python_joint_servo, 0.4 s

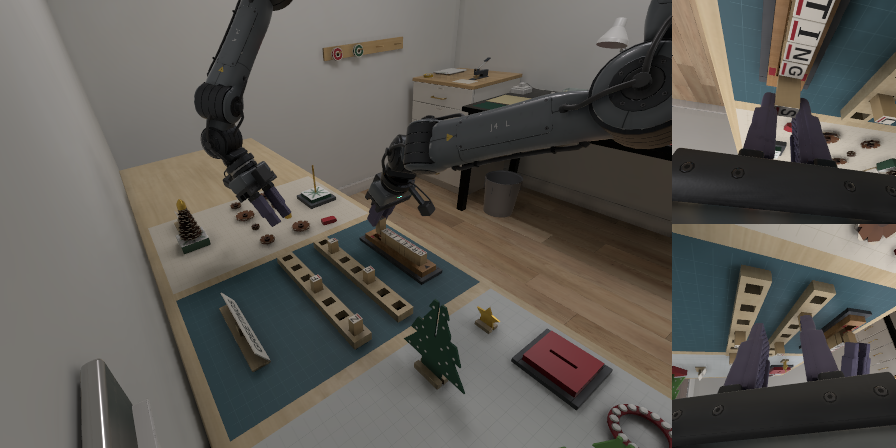R joints 69 31 -129 56 -33 44 7, 445 -255 107, -29 50 -82, -86 -50 0, 33. L joints 27 9 -87 80 -32 -37 31, 240 -148 71, 1 -47 -88, 100 1 1, 19. Torso joints 786. Base. Camera 697 416 505, -44 -73 -52, -83 55 -7
right.servo_j([1.197, 0.548, -2.245, 0.977, -0.584, 0.760, 0.130])
right.gripper.move(0.033)
left.servo_j([0.470, 0.162, -1.525, 1.395, -0.551, -0.638, 0.547])
left.gripper.move(0.019)
torso.move(0.786)
base.move(0.000, 0.000, 0.000)

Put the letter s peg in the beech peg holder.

left.servo_j([0.467, 0.162, -1.529, 1.378, -0.537, -0.625, 0.534])
left.gripper.move(0.000)
